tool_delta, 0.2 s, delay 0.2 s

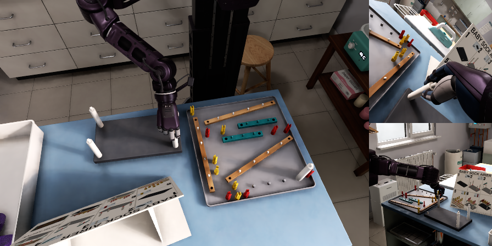R -53 698 405, -2 100 -4, 13 -3 -99, 10, tips 14 27 104, 21 49 106, 5 49 105, -8 36 47, -18 35 43. Base. Camera 809, -2 84 53, 100 3 0

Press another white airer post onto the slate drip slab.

R500499509500500500490t502519492i498490497m500489495r500500500l501499501 B500500500
